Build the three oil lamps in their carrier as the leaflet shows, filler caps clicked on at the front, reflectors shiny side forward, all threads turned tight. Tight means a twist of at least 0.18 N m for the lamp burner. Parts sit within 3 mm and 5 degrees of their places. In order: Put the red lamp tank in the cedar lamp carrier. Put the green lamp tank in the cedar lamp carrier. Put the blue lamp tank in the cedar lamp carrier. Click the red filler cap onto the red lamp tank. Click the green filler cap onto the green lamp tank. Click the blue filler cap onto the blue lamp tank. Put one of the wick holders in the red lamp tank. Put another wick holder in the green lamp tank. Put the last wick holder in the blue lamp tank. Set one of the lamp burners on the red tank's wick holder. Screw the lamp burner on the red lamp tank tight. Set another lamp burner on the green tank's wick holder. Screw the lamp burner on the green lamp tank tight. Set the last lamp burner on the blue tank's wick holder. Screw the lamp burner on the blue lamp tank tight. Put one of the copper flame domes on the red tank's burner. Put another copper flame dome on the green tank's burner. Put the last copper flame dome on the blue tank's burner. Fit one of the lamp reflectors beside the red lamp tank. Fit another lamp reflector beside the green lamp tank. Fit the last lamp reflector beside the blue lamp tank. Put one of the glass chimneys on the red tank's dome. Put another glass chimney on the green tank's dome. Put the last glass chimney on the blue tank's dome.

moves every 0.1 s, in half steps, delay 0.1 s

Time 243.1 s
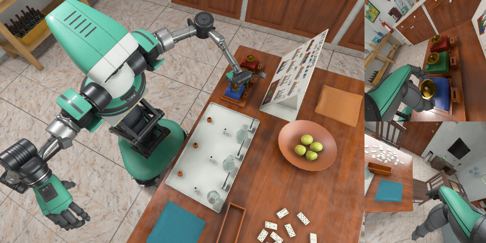C562 R404663274500600500552500415096t515488623i521606624m504606625r487607622l472604602e337680299 L548748434500600500508500400055t515488624i524419626m506419626r490460566l479461559e507684478

L498498501500502500500t500496500i500505500m500505500
L500500500500504500500t500501500i500505500m500502500
L500500500500508500500t500497500i500501500
L500500500500526500500t500491499i500502499m500503499r500500498l500500499
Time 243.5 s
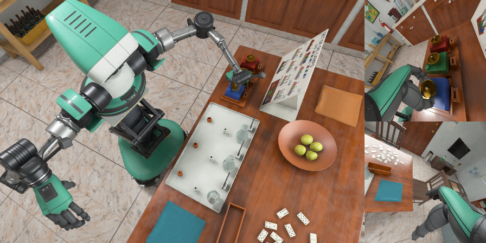C562 R404663274500600500552500415096t515488623i521606624m504606625r487607622l472604602e337680299 L548748434500600500506500400050t516487625i524422626m506422626r490460566l479461559e507684479

L500500500500548500500t500486498i499504499m500505498r500500497l501500497
L501500502500574500500i499506499m500506498
L501500502500594500500t500486498i499507499m500507498r500500497l501499497
L500498500500602500500r500500497l500500497
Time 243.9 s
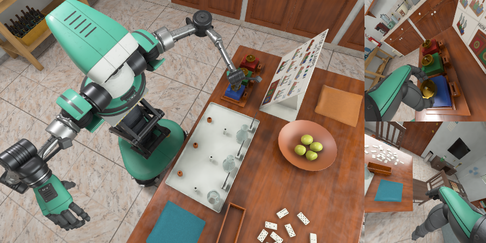C562 R404663274500600500552500415096t515488623i521606624m504606625r487607622l472604602e337680299 L548748434500600500467500406048t515485624i523422625m506422625r490460563l479461557e503685486

L500500500500604500500
L500500500500604500500m500507499r500500497l500500498
L500500500498606501500
L500500500498606501500r500499497l500499498
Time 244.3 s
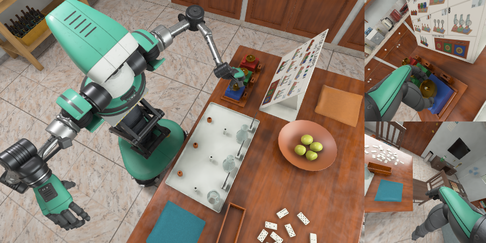C562 R404663274500600500552500415096t515488623i521606624m504606625r487607622l472604602e337680299 L548748434500600500412500452048t515485624i523422625m506422625r490460559l479461554e492688502

L500500500498604501500e422518560
L500500500498604501500
L499502498498604501500r499499499l500499499
L500502500497600499500
